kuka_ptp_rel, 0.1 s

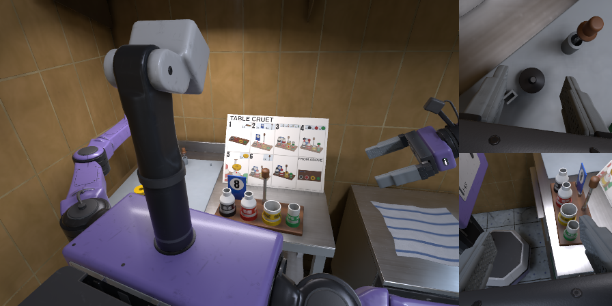R joints 126 86 86 97 112 125 -110, 378 -322 341, -7 84 -53, 98 15 11, 94. L joints 93 54 87 40 94 84 -81, 672 503 82, 43 -33 -84, -61 -79 0, 60. Torso joints 681. Base. Camera -185 -207 648, 80 35 -48, 38 -92 -3

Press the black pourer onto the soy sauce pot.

L: PTP_REL {A1 -0.03, A2 -0.09, A3 0.00, A4 -0.16, A5 0.02, A6 0.04, A7 -0.08}
